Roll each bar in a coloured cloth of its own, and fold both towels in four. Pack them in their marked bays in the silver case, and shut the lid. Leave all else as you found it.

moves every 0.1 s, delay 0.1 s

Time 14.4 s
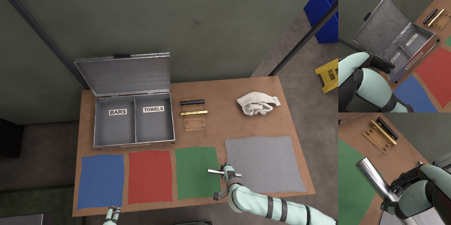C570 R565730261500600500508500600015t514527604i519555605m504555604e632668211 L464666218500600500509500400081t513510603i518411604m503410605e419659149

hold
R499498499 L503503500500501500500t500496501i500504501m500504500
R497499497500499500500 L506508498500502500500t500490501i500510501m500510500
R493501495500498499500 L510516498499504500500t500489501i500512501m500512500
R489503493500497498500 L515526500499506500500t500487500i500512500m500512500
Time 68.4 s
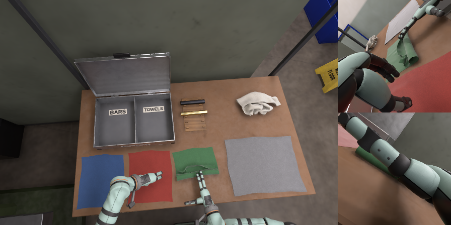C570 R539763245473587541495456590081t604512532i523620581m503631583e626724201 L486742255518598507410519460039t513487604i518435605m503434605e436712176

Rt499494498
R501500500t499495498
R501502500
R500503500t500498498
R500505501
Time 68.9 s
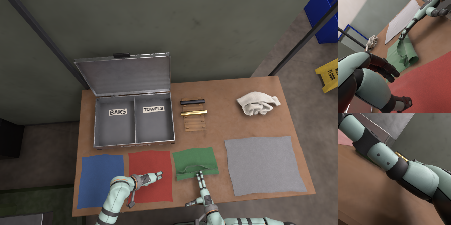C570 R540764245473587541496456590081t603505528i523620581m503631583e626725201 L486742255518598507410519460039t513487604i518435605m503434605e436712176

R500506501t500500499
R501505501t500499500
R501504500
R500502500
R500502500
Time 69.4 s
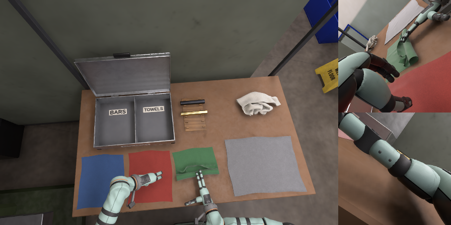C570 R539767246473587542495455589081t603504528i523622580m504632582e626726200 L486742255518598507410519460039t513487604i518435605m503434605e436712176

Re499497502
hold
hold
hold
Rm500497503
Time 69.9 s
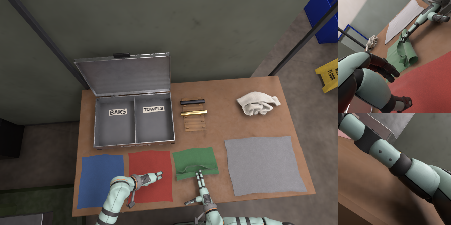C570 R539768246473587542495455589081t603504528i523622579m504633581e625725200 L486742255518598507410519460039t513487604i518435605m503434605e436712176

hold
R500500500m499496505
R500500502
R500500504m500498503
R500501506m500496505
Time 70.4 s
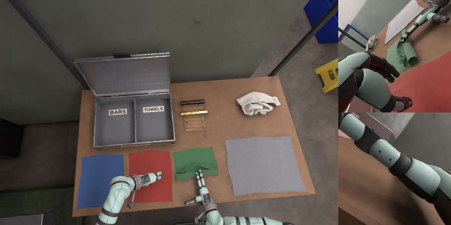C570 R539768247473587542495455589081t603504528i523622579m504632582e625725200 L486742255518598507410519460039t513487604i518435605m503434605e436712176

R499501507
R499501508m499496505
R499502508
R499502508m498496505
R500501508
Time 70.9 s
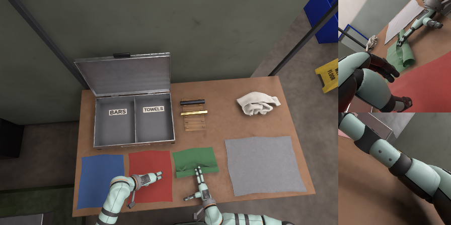C570 R538768251473587542495455589081t603504528i523621580m504632582e624724202 L486742255518598507410519460039t513487604i518435605m503434605e436712176

R500501508m497496505e496495505
R499502507e496495505
R500502505
R500502503
R501502502m499496505
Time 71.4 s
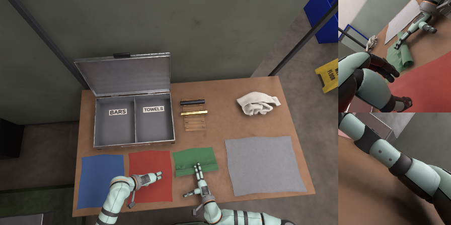C570 R538768255473586543495455589081t603504528i523621580m503631583e622723203 L486742255518598507410519460039t513487604i518435605m503434605e436712176

Rm500496505
Rm501496505
Rm501496505
hold
hold
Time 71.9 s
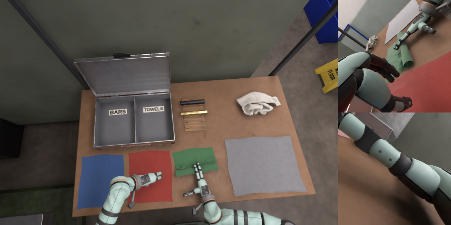C570 R538768256473586543495455589081t603504528i523621580m505631583e622722203 L486742255518598507410519460039t513487604i518435605m503434605e436712176

Rm499496505
Rm497496505
Rm496496505
Rm496496505
Rm496496505
R501502500m497496505
R500502501m498496505
R500503504m499496505
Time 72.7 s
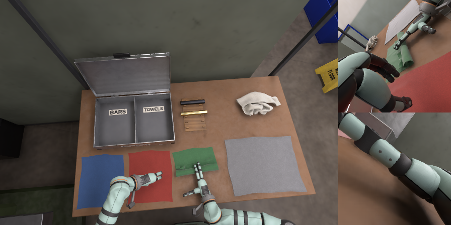C570 R538768256474586543495454589081t603504528i523621581m502632582e622722203 L486742255518598507410519460039t513487604i518435605m503434605e436712176

R500503507m501496505
R499503509m502496505
R499503510m502496505
R499503510
R499503510
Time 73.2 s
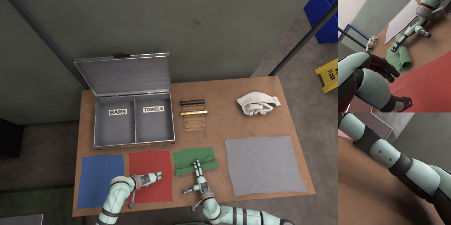C570 R537768260474586543495455589081t603504528i523621581m505631583e620721204 L486742255518598507410519460039t513487604i518435605m503434605e436712176

R499503510m498496505e494495504
R499503511m496496505e493494504
R499503511e493496503
R500503510m496496505e494497502
R500503510m496496504
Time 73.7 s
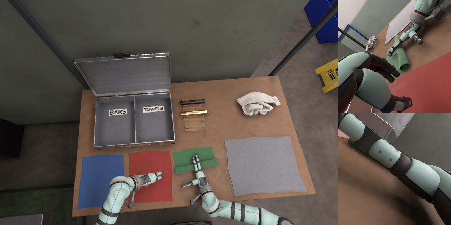C570 R536769266474587543495455589081t603504528i523621581m504631584e617719206 L486742255518598507410520460039t513487604i518435605m503434605e436712176

R500503511
R499503511m498497503
R499503511m501497503
R500503511m503498502
R500502510m504498502
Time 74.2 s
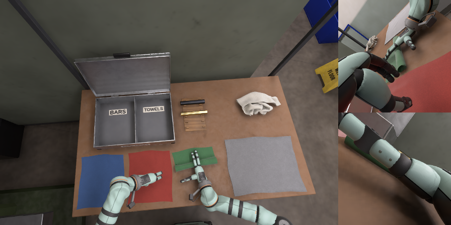C570 R535769272474587542495455589081t603504528i523621581m502628586e614717207 L486742255518598507410519460039t513487604i518435605m503434605e436712176

R500502510m504498502
R500502511
R499502510m500500501
R499502509m498501499
R500503507m497502498e493497502
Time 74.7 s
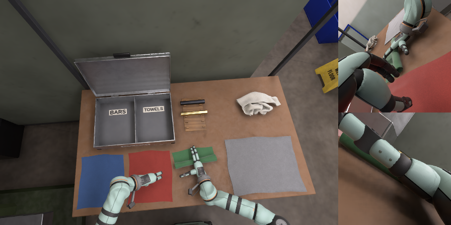C570 R534769278474587542495455589081t603504528i523621581m507626588e610716208 L486742255518598507410519460039t513487604i518435605m503434605e436712176

R501503504m498502498
R501503502
hold
hold
hold
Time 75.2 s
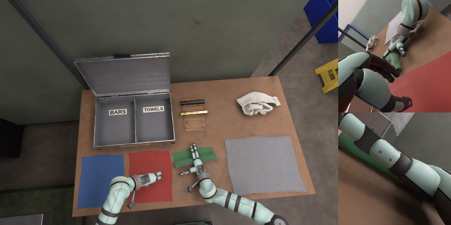C570 R534768280474587542495455589081t603504528i523621581m504629586e609715209 L486742255518598507410520460039t513487604i518435605m503434605e436712176

R501502500
R501500500
R501497500
R501493498
R502490491
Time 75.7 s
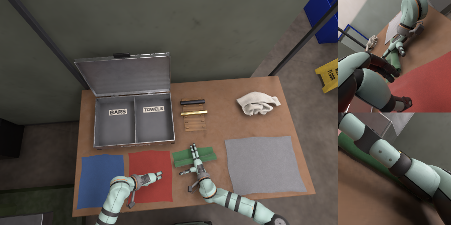C570 R534768280474587541495456590081t603504528i523621581m504629586e609715209 L486742255518598507410519460039t513487604i518435605m503434605e436712176

R504490483
R504493477500499501500
R505495474e514503497
R505496473500499500500e513503497
R505499475e511504496
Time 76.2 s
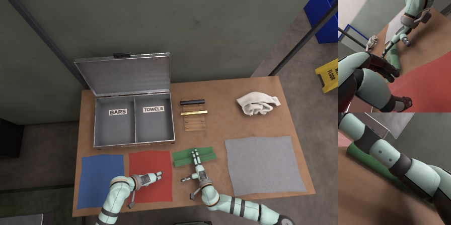C570 R535764271473587541495456589081t603504528i523621581m504629586e616715208 L486742255518598507410519460039t513487604i518435605m503434605e435712175

R503502485
R501506494
R500506502
R499503508
R498502512m500499501
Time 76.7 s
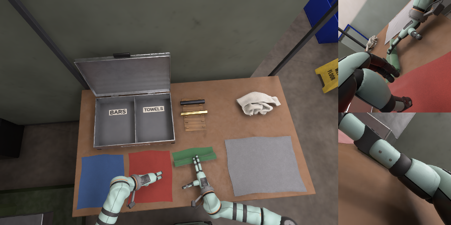C570 R536766265472587541494456589081t603504528i523621581m504630585e619717207 L486742255518598507410519460039t513487604i518435605m503434605e436712176

R498501513
R498501513
R499500513
R499500512
R498500512e490495504
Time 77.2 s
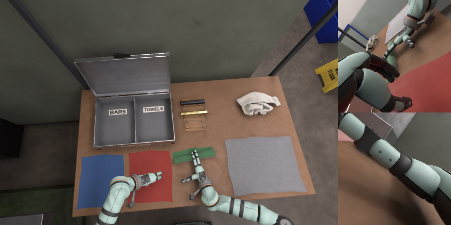C570 R535767272473587541494456589081t603504528i523621581m505630584e615717208 L486742255518598507410519460039t513487604i518435605m503434605e436712176

R498500513e489494504
R499501513
R499501513
R498501512
R499501513
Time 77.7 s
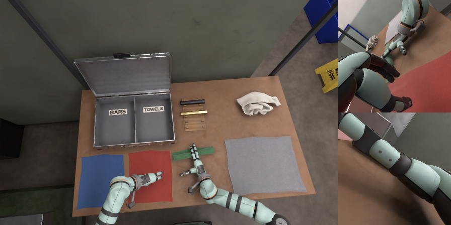C570 R533768280473587541494455589081t603504528i523621581m505630584e610714209 L486742255518598507410519460039t513487604i518435605m503434605e435712176

R499501513
R499501513
R498501513
R499501513
R499501512
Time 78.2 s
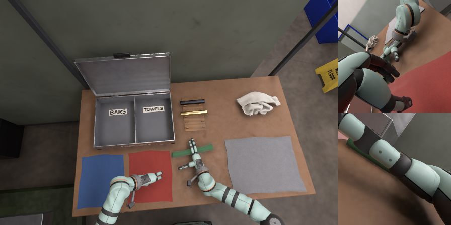C570 R532768287473587541494456589081t603504528i523621581m505630584e603713210 L486742255518598507410519460039t513487604i518435605m503434605e436712176

R499501513
R499501512
R499501511m499499501
R500500509
R500501506
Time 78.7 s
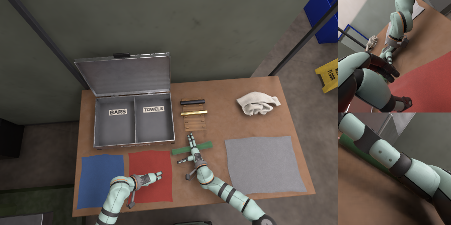C570 R531768295473587541494456589081t603504528i523621581m504629585e595712209 L486742255518598507410519460039t513487604i518435605m503434605e436712176

R501501503
R501501501
hold
hold
hold
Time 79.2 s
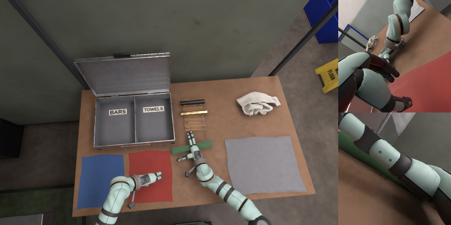C570 R530768297473587541494456589081t603504528i523621581m504629586e591712209 L486742255518598507410519460039t513487604i518435605m503434605e436712176

R501500498 Lt500497500i500501500
R501498498 L501497500t500492500i500504500m500502500
R502495499 L501495499t500497500i500501500m500501500
R502492499e502493503 L501494499t500493499i500505500m500503500
R504487498e506490505 L502492499t500503500i500499500m500501500
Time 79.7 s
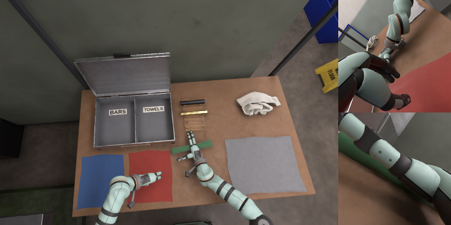C570 R530767297473587541494456590081t603504528i523621581m504629586e593712209 L486741255518598507410519460033t513482604i518437605m503436605e435712176

R508483497499499500500 L504491500500497501500
R516479497498498498500 L509489503500491501500
R524477496497498496500 L512486506499486501500
R529476496496498496500 L514485508499484502500
R530476497495497496500 L515485508500484502500
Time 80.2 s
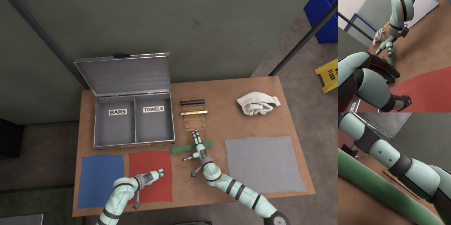C570 R538758296475589538491459591081t603504528i523621581m504629586e604704213 L489736257515599509417517446035t513484604i518436605m503437605e435709176

R531476497495497495500 L515485508500483501500
R531475496496498495500e525469502 L515485508499483501500
R530475496496498495500 L516485508499484501500
R530476497495498495500 L518487508500484502500
R531479497495499496500 L525491509500484501500
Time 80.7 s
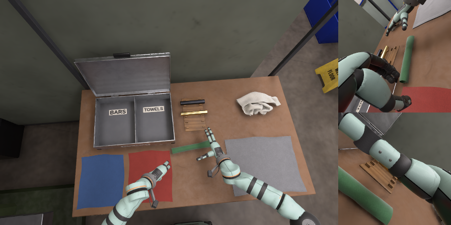C570 R555745295482594530483467593081t603504528i523621581m504629586e620688215 L497729263509599511438514423035t513484604i518436605m503437605e437703181

R532482498494500496500 L532495510499484500500
R532484499494500496500 L538499511499484501500
R531484498494500497500e512477495 L540501511499484501500
R531484498494501497500 L541501511499484500500
R531484498495501496500 L541501510499485500500
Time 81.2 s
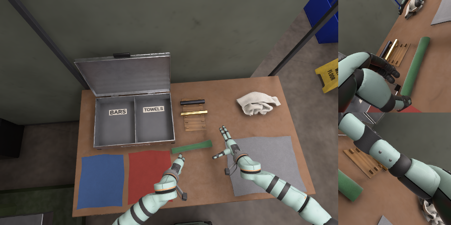C570 R572736294488597520481478596081t603504528i523621581m504629586e630675212 L516728270504599510464511407035t513484604i518436605m503437605e450701193

R531484498495501496500 L540502510499485501500
R530485498494501496500 L540502510499484501500
R530485498494501496500 L540502511499484501500
R530485498495501497500 L539502511499485500500
R526486498495501497500 L535502509499487500500
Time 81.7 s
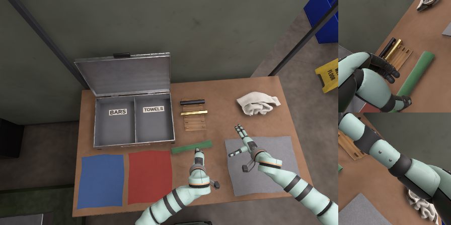C570 R590729294495599511482489598081t603504528i523621581m504629586e638668208 L538730277500600508493508401035t513484604i518436605m503437605e475699203

R521488498496501497500 L528501506500489500500
R514491498497500498500 L519501503500492500500
R507494498 L511501501500495500500
hold
R500498499500501499500 L500499499
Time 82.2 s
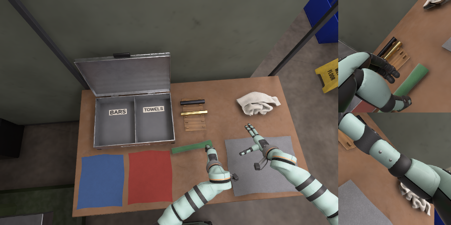C570 R599725293498600505482495598081t603504528i523621581m504629586e642666206 L550731280499600507509507401035t513484604i518436605m503437605e495696205

L498499499500500500500
R499498498
L499498498
hold
R498498498
hold
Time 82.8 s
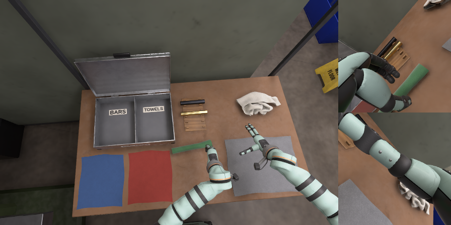C570 R599725293499600505483495598081t603504528i523621581m504629586e642665206 L550731280499600507509507401035t513484604i518436605m503437605e495696205

R498498498 L498498498
hold
hold
Rt500500501i500500501
Rt497495513i499496505m500498502
Rt484486539i498489512m500489510
